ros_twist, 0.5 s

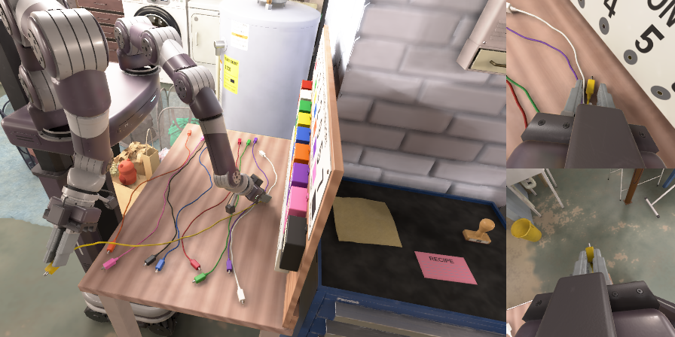R 142 -432 189, -14 -69 -71, -98 20 0, 13. L 538 30 32, 49 51 -70, 72 -69 0, 30. Base. Camera 566 -735 769, -8 77 -63, 98 17 8

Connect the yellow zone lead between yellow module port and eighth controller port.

right_twist: {linear: {x: 0.000, y: 0.000, z: 0.000}, angular: {x: 0.00, y: 0.00, z: 0.00}}
right_gripper: {position: 0.000}
left_twist: {linear: {x: 0.000, y: -0.002, z: -0.015}, angular: {x: -0.01, y: 0.00, z: 0.00}}
left_gripper: {position: 0.000}
cmd_vel: {linear: {x: 0.000, y: 0.000}, angular: {z: 0.000}}
